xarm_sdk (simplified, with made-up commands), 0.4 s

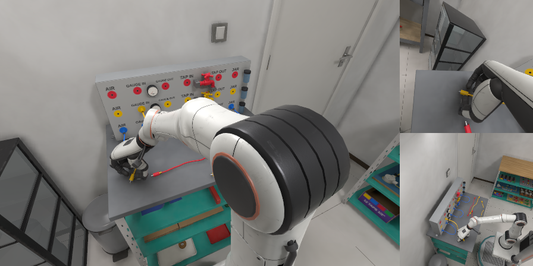R 542 176 8, -1 2 -100, 65 76 1, 11, tips 24 43 155, 25 90 157, 9 62 105, -14 57 94, -30 55 85. Base. Head -23 38. Camera 20 122 586, 72 -31 -62, -40 -92 0
arm.set_servo_cartesian([541.9, 176.1, 8.0, 179.5, -1.0, 139.6])
arm.set_gripper_position(70)
arm.move_thumb(24.0, 43.3, 154.6)
arm.move_index(24.6, 89.8, 156.6)
arm.move_middle(9.1, 61.9, 105.4)
arm.move_ring(-13.9, 56.9, 93.8)
arm.move_little(-30.1, 55.4, 84.8)
base.move(0.0, 0.0, 0.0)
head.move(-23.5, 38.5)

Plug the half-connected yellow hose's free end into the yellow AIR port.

arm.set_servo_cartesian([543.8, 174.8, 4.1, 179.5, -0.7, 139.5])
arm.set_gripper_position(68)
arm.move_index(24.5, 89.1, 156.4)
arm.move_middle(9.0, 61.7, 105.4)
arm.move_ring(-14.0, 56.8, 93.5)
arm.move_little(-30.2, 55.8, 84.6)
base.move(0.1, 0.0, 0.0)
